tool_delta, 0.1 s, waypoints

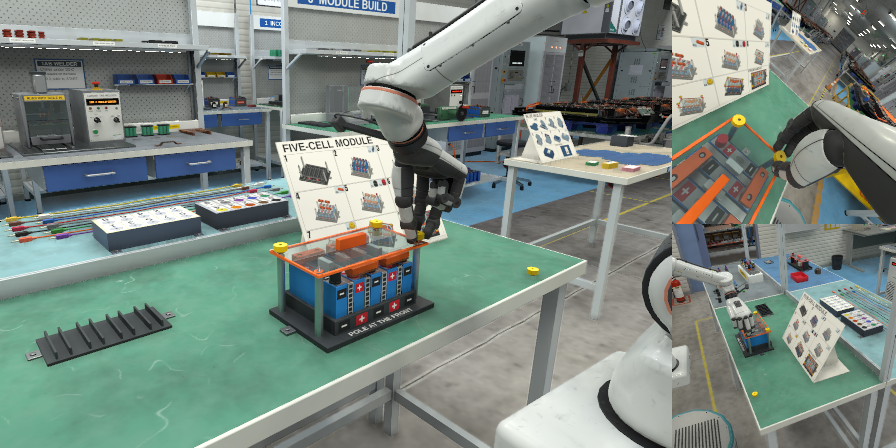R 156 286 892, 2 100 3, 64 -4 77, 16, tips 20 46 177, 34 83 178, 9 84 178, -15 61 79, -31 59 73. Base. Camera 438, 0 30 95, 100 -1 0

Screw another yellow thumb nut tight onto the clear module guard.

R508507500500500499503t500498500i500502499m500500499r500501500l501499501 B499500500
